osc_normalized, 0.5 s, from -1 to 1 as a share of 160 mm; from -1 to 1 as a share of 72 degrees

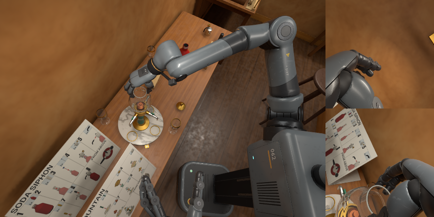R 604 -289 380, 0 0 -100, 95 32 0, 48, tips 16 15 124, 27 79 125, 6 80 124, -13 41 62. L 476 55 617, 20 -98 7, -98 -20 -2, 96, tips 17 13 122, 29 -106 123, 6 -107 125, -18 -107 121. Base. Camera 537 84 1012, -5 -44 -90, -99 -10 10

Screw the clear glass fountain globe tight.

[0.008, -0.003, 0.000, -0.002, 0.001, -0.667, 0.29, -0.012, -0.138, 0.064, 0.006, 0.078, 0.023, 0.000, 0.075, 0.029, -0.001, 0.007, -0.026, 0.000, 0.000, 0.000, 0.000, 0.000, 0.000, -1.00, 0.000, 0.000, 0.000, 0.000, 0.000, 0.000, 0.000, 0.000, 0.000, 0.000, 0.000, 0.000, 0.000, 0.000, 0.000]
